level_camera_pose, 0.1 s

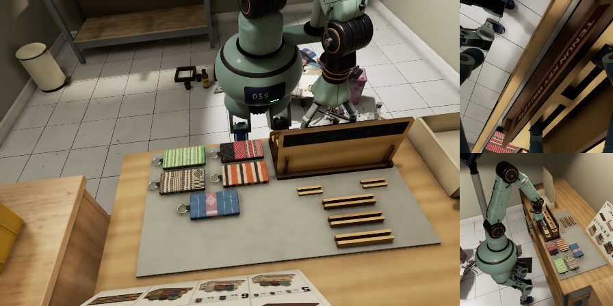R 212 541 553, 0 100 6, 8 6 -100, 126, tips 0 -70 146, 62 37 147, -62 36 146. Base. Camera 612, -6 76 64, 100 8 0
R553635388500600506508506400126t500500500i500500500m500500500 B500500500

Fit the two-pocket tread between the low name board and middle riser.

R553634388500600506508506400126t500499500i497502502
